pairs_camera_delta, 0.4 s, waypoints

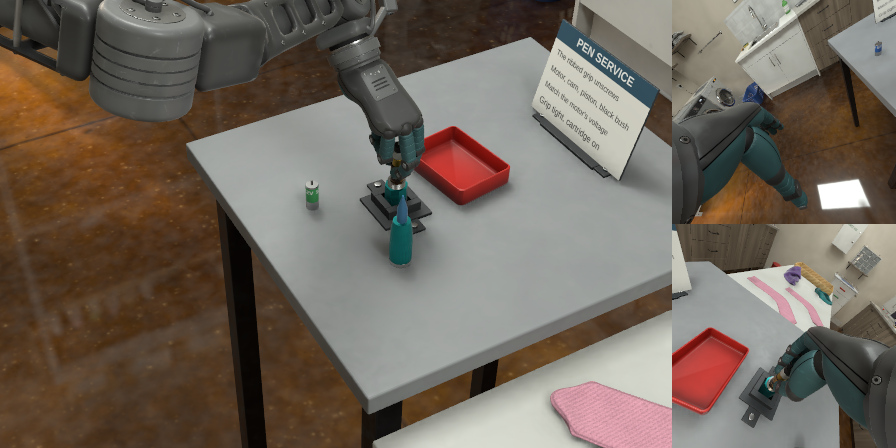R 77 -78 1366, 6 74 67, 56 54 -63, 9, tips 16 34 124, 24 58 126, 6 57 125, -10 43 56. L -325 -335 1572, 1 75 66, -71 47 -53, 96, tips 15 12 123, 21 -106 124, 4 -106 125, -13 -107 122. Camera 916, -1 -75 -66

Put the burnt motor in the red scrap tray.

R: position x=+0 y=-3 z=-3 rotation rx=+0.8 ry=-38.8 rz=-33.5 grip=-9 thumb thumb_x=+0 thumb_y=+11 thumb_z=-3 index index_x=-2 index_y=-7 index_z=-3 middle middle_x=+0 middle_y=-3 middle_z=-1 ring ring_x=+0 ring_y=+0 ring_z=+0 | L: position x=+0 y=+0 z=+0 rotation rx=+0.1 ry=+0.0 rz=+0.0
